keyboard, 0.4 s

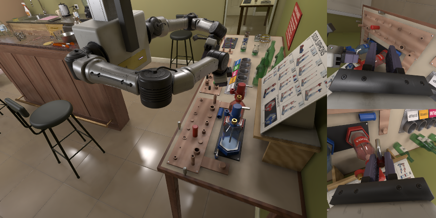R 239 484 738, 32 87 37, 14 -43 89, 16. L 188 451 927, -46 68 -56, 22 70 67, 23. Base. Camera 751, -7 65 76, 99 10 0

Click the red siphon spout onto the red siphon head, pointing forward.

R> d42 r5 s13 k16 e10 j17 x6 L> a4 r40 w56 i23 l19
